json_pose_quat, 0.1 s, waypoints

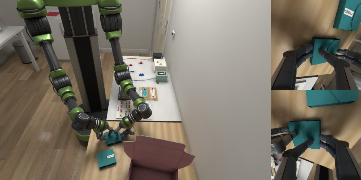R 609 93 800, -4 20 -98, 14 -97 -21, 15, tips 0 -17 146, 12 16 147, -12 15 147. L 619 177 792, 6 -40 -91, 14 -90 41, 15, tips 0 16 145, 12 -16 147, -12 -16 146. Base. Camera 1163 118 1692, -71 19 -68, 23 97 3
{"right": {"position": [0.609, 0.093, 0.800], "rotation": [0.104, -0.992, -0.074, 0.011], "gripper": 0.015, "thumb": [0.000, -0.017, 0.146], "index": [0.012, 0.016, 0.147], "middle": [-0.012, 0.015, 0.147]}, "left": {"position": [0.619, 0.177, 0.792], "rotation": [0.208, 0.975, 0.075, 0.015], "gripper": 0.015, "thumb": [0.000, 0.016, 0.145], "index": [0.012, -0.016, 0.147], "middle": [-0.012, -0.016, 0.146]}, "base": [0.000, 0.000, 0.000]}

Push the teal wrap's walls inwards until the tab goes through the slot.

{"right": {"position": [0.610, 0.094, 0.800], "rotation": [0.053, -0.996, -0.075, 0.007], "gripper": 0.016, "thumb": [0.000, -0.017, 0.145], "index": [0.012, 0.017, 0.148]}, "left": {"rotation": [0.212, 0.974, 0.075, 0.014], "thumb": [0.000, 0.016, 0.146], "middle": [-0.012, -0.015, 0.146]}}
